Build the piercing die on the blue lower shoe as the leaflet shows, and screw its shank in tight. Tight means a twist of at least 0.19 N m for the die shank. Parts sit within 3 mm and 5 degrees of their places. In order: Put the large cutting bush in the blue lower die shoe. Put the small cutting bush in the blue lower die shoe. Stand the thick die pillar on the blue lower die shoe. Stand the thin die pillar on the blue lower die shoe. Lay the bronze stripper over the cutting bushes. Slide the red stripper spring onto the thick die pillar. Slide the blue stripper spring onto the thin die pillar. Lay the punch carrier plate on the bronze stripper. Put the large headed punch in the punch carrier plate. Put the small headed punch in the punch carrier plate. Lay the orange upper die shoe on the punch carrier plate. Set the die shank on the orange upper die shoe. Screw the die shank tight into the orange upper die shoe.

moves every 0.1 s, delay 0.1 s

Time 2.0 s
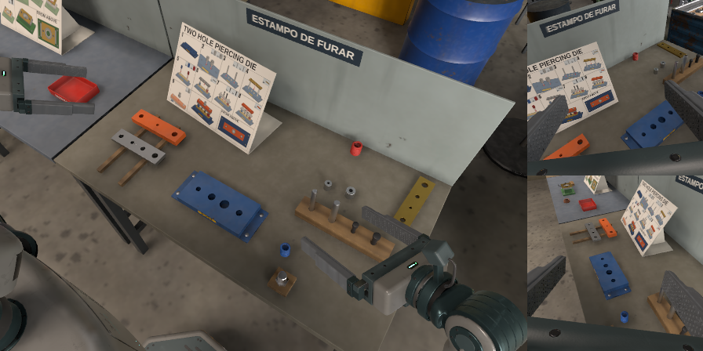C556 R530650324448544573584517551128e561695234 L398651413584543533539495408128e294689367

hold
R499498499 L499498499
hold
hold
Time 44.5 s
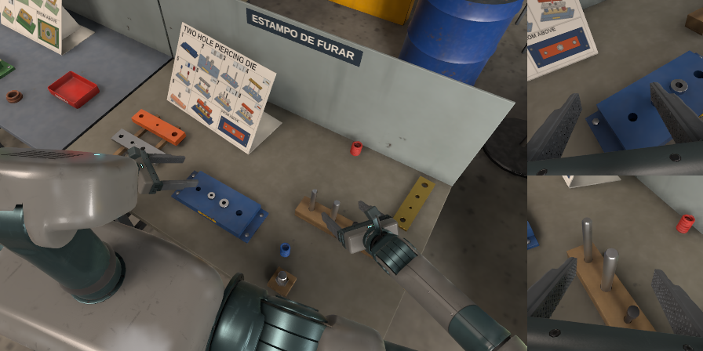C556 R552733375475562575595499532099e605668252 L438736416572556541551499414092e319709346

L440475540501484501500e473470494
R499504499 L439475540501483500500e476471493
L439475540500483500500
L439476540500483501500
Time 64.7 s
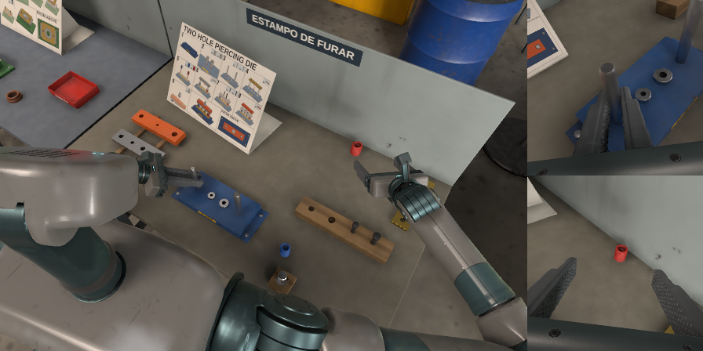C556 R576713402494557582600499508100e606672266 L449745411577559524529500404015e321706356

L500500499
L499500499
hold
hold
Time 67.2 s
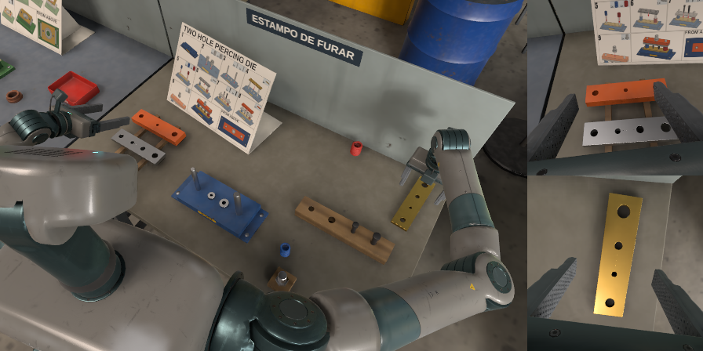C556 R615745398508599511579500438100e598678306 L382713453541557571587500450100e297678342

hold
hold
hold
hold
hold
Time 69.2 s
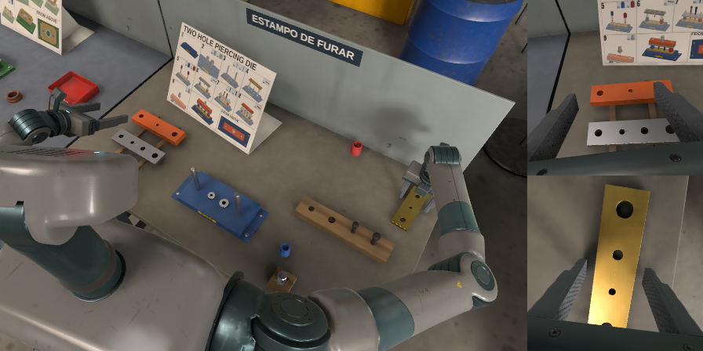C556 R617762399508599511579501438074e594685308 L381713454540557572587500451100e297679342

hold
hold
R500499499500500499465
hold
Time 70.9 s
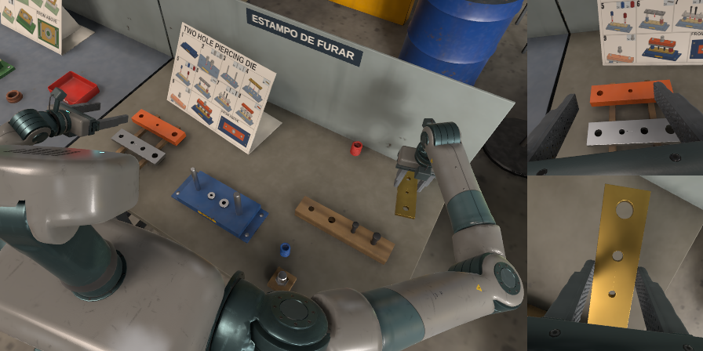C556 R602735399504599514597499477053e600674304 L381713454540557572587500451100e297679342

R457443499500465500500
R457452499500465500500
R457464499500464500500
R457477499500464500500
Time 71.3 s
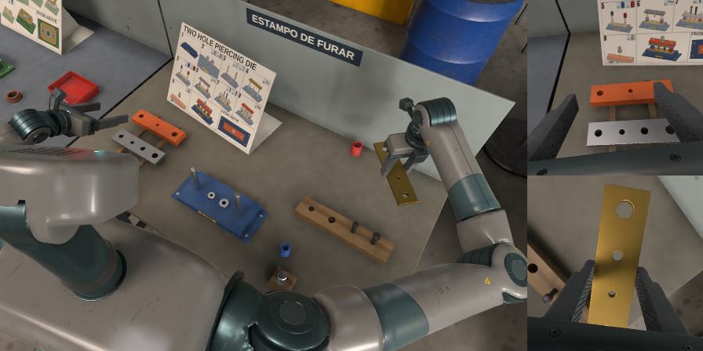C556 R587717399498599514598499520053e602667307 L381713454540557572587500451100e297679342

R457487499500465500500
R457493499500465501500
R458496498500465501500
R459496498500465500500
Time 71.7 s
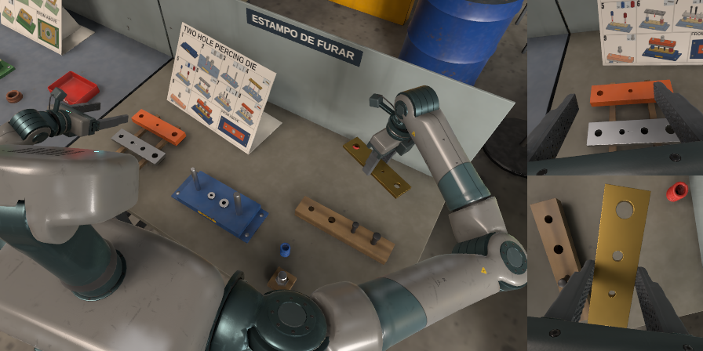C556 R572712399492599511580499560053e600666312 L381713454540557572587500451100e297679342

R458496498500465500500
R458496498500466500500
R458496498500466500500
R459496498500466500500e489496523
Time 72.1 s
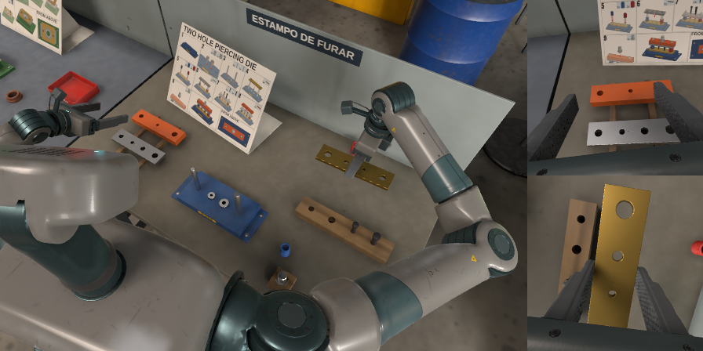C556 R558712399488599506547500588053e597667318 L381713454540557572587500451100e297679342

R459496498500465500500e490490524
R460496498500465500500e488492525
R460496497500465500500e486494526
R460496497500466500500e484495527
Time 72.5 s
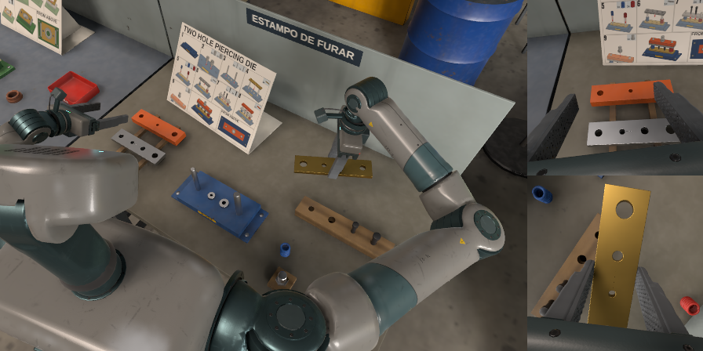C556 R543712398487599501505500600053e593665326 L381713454540557572587500451100e297679342

R460496497500466501500e485488527
R460496498500466501500e484486528
R461496498500465500500e481489529
R461496498500465500500e478492530
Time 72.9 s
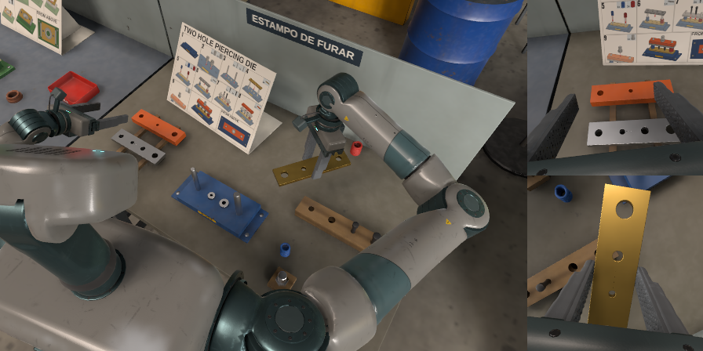C556 R529712398488599495463500593053e588662335 L381713454540557572587500451100e297679342

R461496498500465500500e478486530
R461497498500466500500e477486529
R461497497500466500500e474490529
R461496498500466500500e472495528
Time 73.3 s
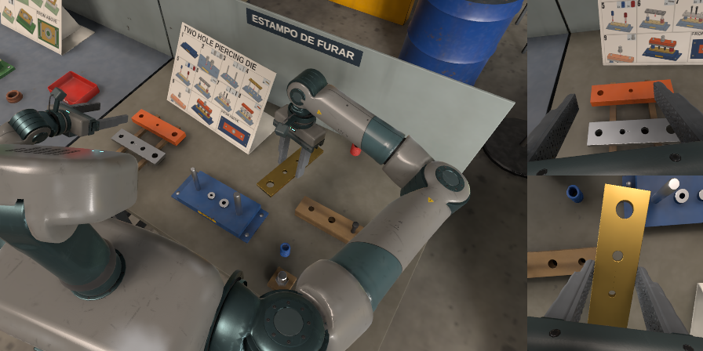C556 R515712398492599490427501568053e581658346 L381713454540557572587500451100e297679342

R461496498500466501500e472487528
R462496499500466501500e473481527
R462497498500466500500e470483527
R462498498500465500500e465491527
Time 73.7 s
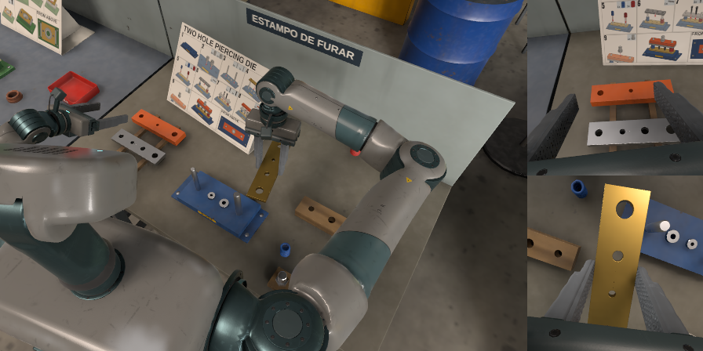C556 R501712398496599487405500532053e571654356 L381713454540557572587500451100e297679342

R461500498500465500500e464496525
R462502499500465500500
R462504499500466500500
R462504499500466500500
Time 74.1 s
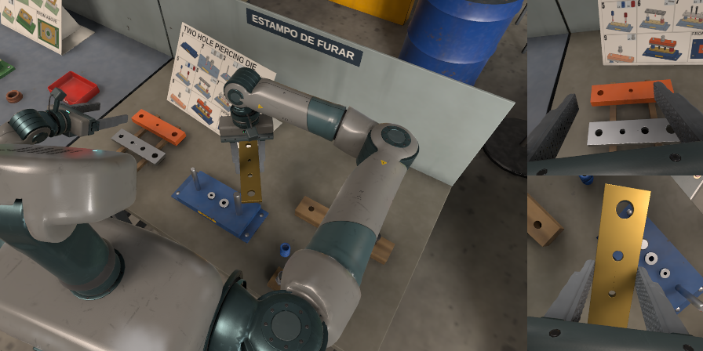C556 R487713398502599486401501488053e559652364 L381713454540557572587500451100e297679342

R461505499500466501500
R461505499500466501500
R462505500501466501500
R466508499501468500500
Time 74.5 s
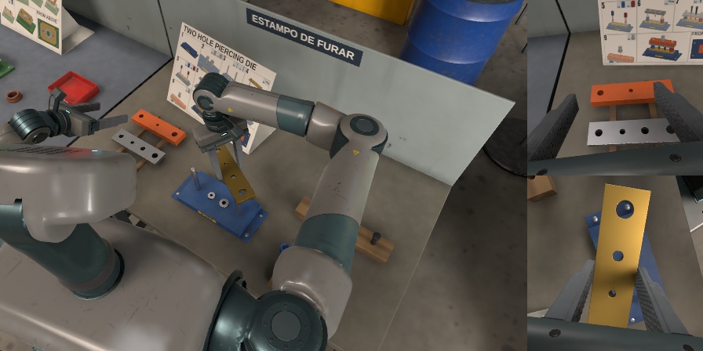C556 R473716398508599488415500448053e545653371 L381713454540557572587500451100e297679342

R473511499501472500500
R482513499500478500500
R491512499500485500500
R497508499500492500500
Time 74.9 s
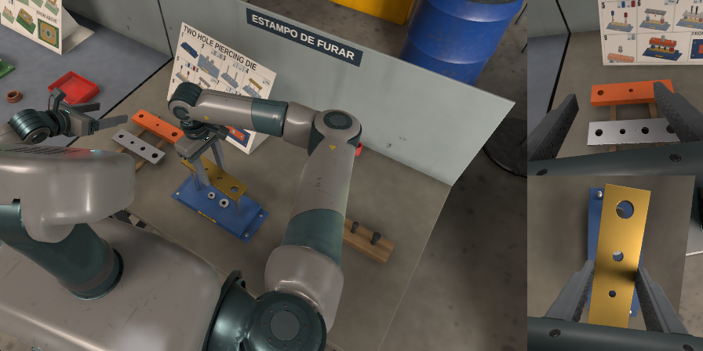C556 R462721398512599492439501421053e535654375 L381713454540557572587500451100e297679342

hold
hold
hold
hold
hold
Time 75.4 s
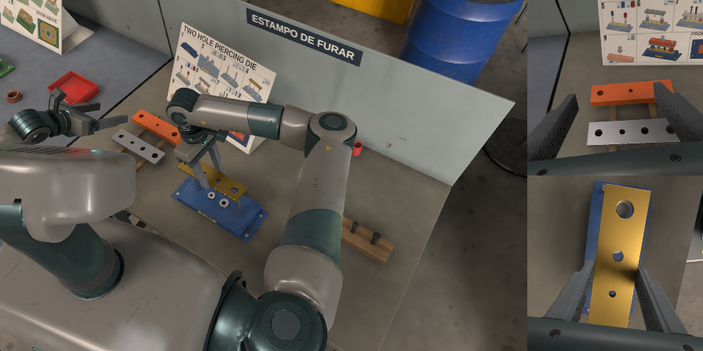C556 R461724399512599492444500417053e533655375 L381713454540557572587500451100e297679342

hold
R501496498
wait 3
R502499498500499500500
R503502498
R503505497
R503506497499500500500
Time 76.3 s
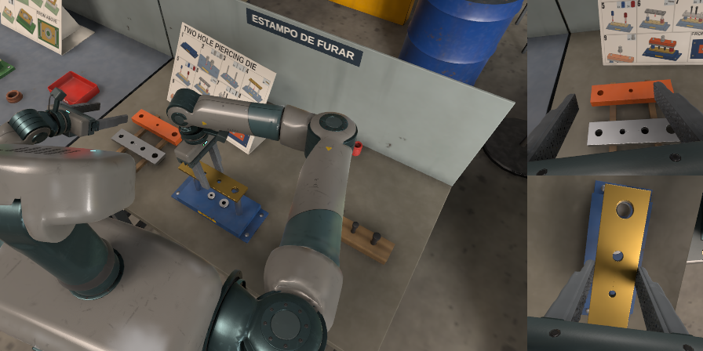C556 R462725398512599492445500416053e534656375 L381713454540557572587500451100e297679342

R502505498
R501503499
R500500499
R500498498
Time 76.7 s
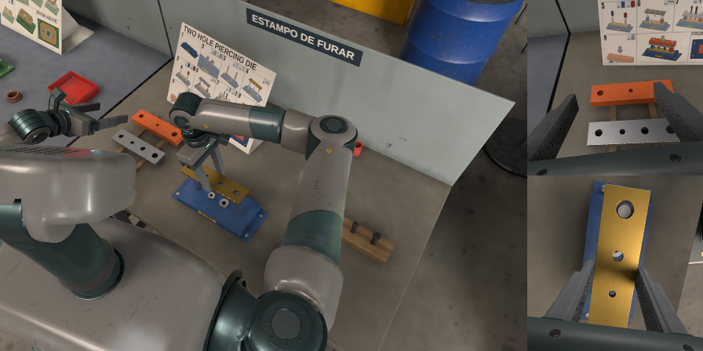C556 R463728398512599491445499416053e534657374 L381713454540557572587500451100e297679342

hold
hold
hold
R501501499
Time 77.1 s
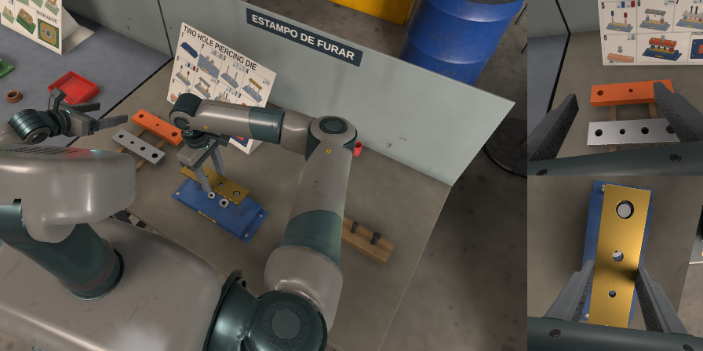C556 R462729398512599491445500416053e534658374 L381713454540557572587500451100e297679342

R501507499
R501515499
R500520498
R500524498
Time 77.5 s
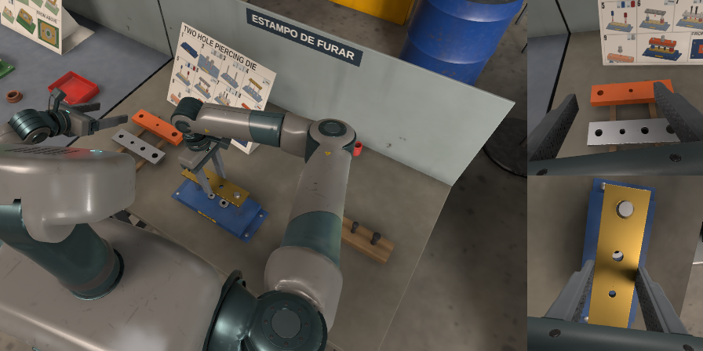C556 R463733398512599491445499417053e534659374 L381713454540557572587500451100e297679342

R500526498
R500526499501500500500
R501526499
R501524499
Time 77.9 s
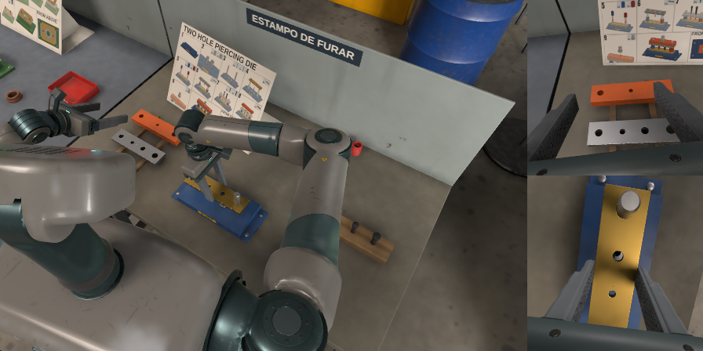C556 R463743398512599492445500416053e533665373 L381713454540557572587500451100e297679342

R501521499
R500515498
R500511498500500500512
hold
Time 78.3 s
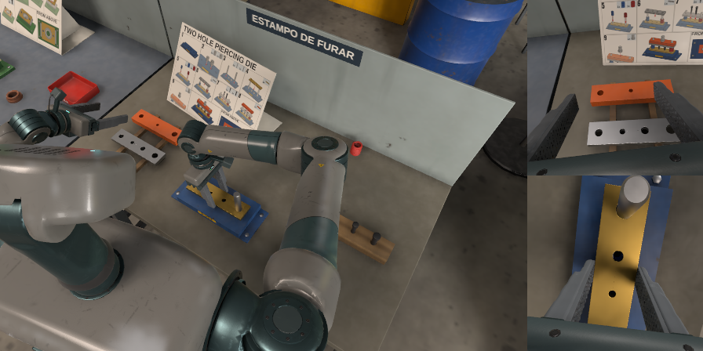C556 R463752398512599492445500417055e532670371 L381713454540557572587500451100e297679342

hold
hold
R501500499
hold
hold
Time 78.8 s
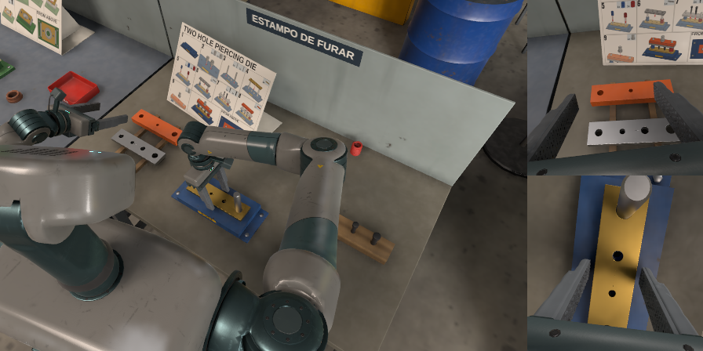C556 R463752398512599492445500417065e532671371 L381713454540557572587500451100e297679342

hold
R501493498
R501487499500501500500
R504479500500504499500
R508475501500508499500
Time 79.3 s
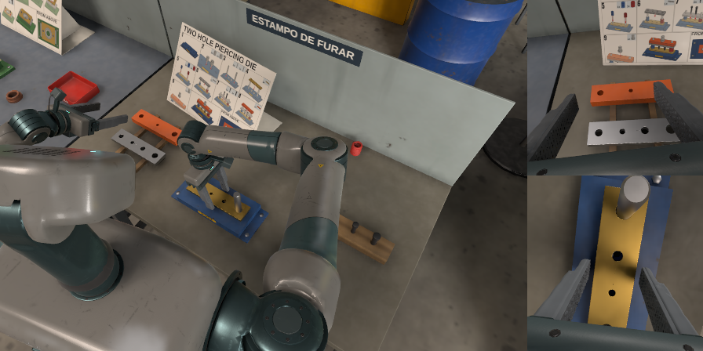C556 R463751398512599492445500417065e532670372 L381713454540557572587500451100e297679342

R515476502498515498500e508491500
R522480503497521497500e511495498
R528486504496528496500
R531490505495531496500
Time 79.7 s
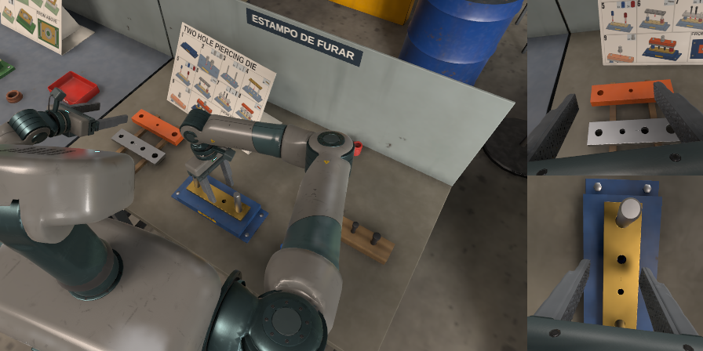C556 R467743399513598488432500426065e535666372 L381713454540557572587500451100e297679342

R532492506494533496500
R532493506494534497503
R531494506494534497500
R531495506494533498509
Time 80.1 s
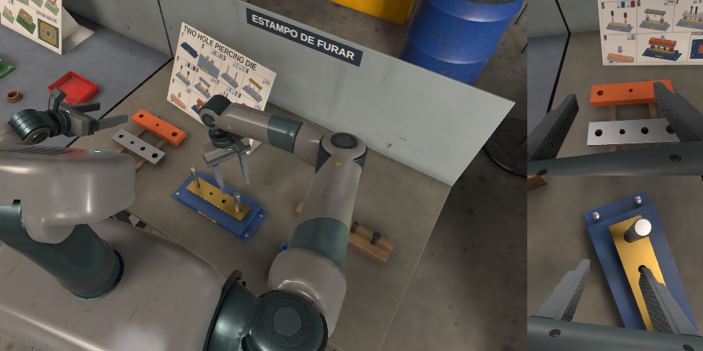C556 R478740402510597477409500458067e541666370 L381713454540557572587500451100e297679342

R530496506494533499500
R531497506493533500508
R530497507493534500500
R530498507493534501509
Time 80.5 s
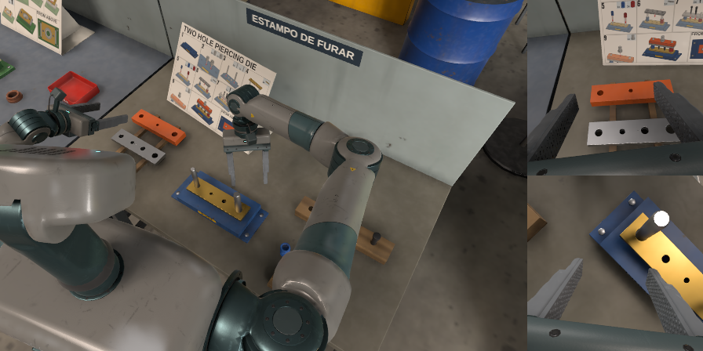C556 R488739404500594467400500498084e548666366 L381713454540557572587500451100e297679342

R529498508494533501500
R529498508494533502505
R528498509494533503500
R529499509495534504500
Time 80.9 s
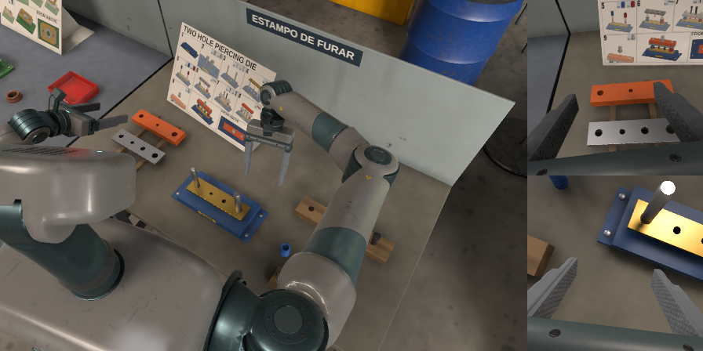C556 R499738408484591462408500539098e556668362 L381713454540557572587500451100e297679342

R528499510495534504500
R529498511496534505500
R529497511496533505500
R529498511496533506500
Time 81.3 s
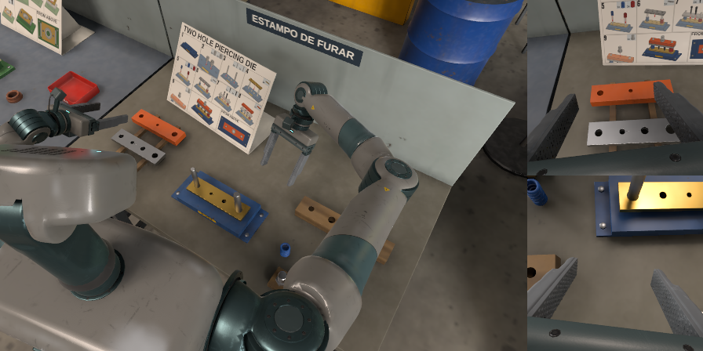C556 R509738412464587467432500573098e565670355 L381713454540557572587500451100e297679342

R529498512497533506500
R529498513498534506500
R530498514499534507500
R531498514499534507500
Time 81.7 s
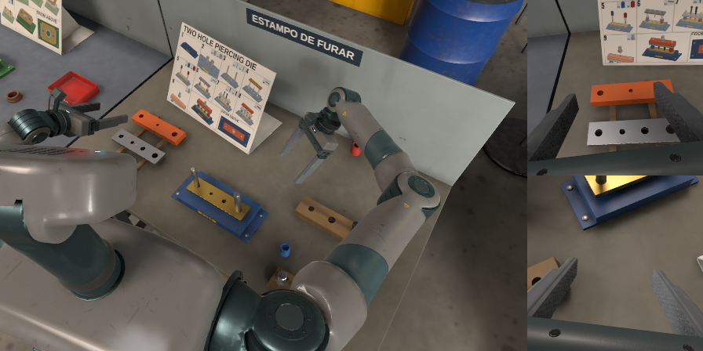C556 R519738416448583482467500594098e575673346 L381713454540557572587500451100e297679342

R531498514500533507500
R531498515501533507500
R532498515501534507500
R533497515502534507500
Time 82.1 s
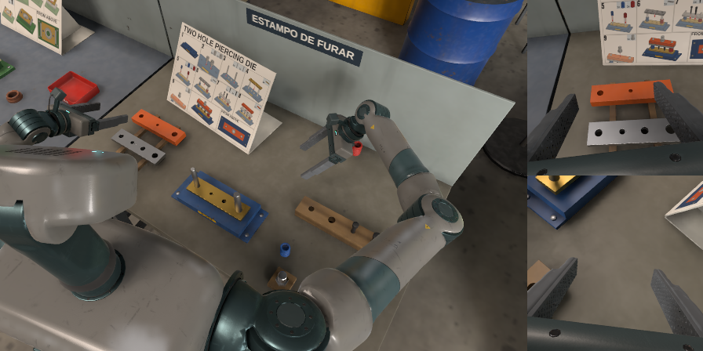C556 R530737422438578505508500600098e584676334 L381713454540557572587500451100e297679342

R534497515503534507500
R535498515504533506500
R536499515504534506500
R536501515504534506500
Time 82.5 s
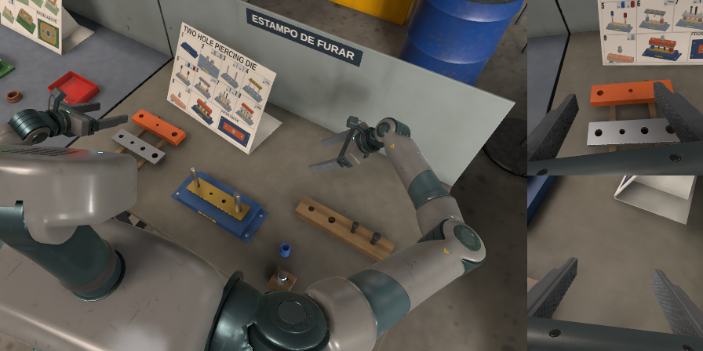C556 R541737428440573533548499588098e591678321 L381713454540557572587500451100e297679342

R537503515505534505500
R537505515506533505500
R537507514506533504500
R537508513506533503500
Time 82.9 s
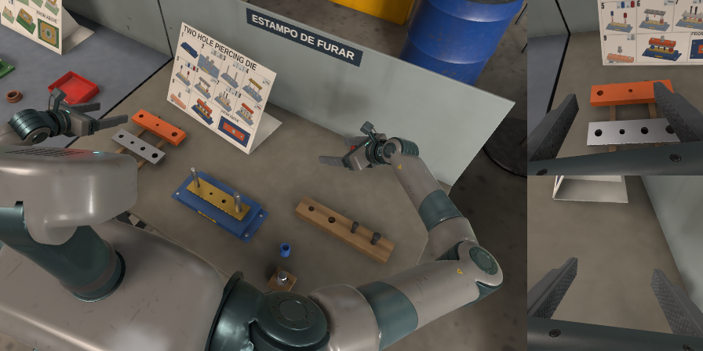C556 R555738434455567559579500561098e596680310 L381713454540557572587500451100e297679342

R535508511506531502500
R533507511507529502500
R530508511507528502500e480543489
R529511513507528501500e469555493
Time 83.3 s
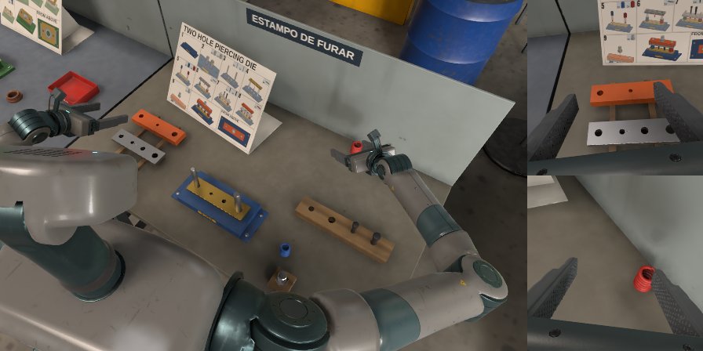C556 R567741438479561576596499527098e596683304 L381713454540557572587500451100e297679342

R526514511505525501500
R519514509504520500500
R511510506503513500500
R505506503
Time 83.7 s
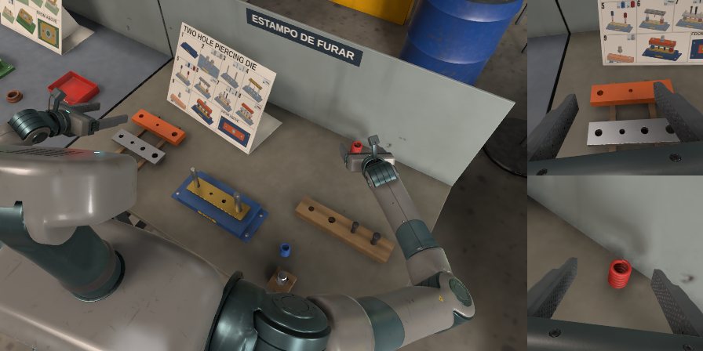C556 R576745443501556583600500498098e587699303 L381713454540557572587500451100e297679342

hold
R501500499
hold
hold
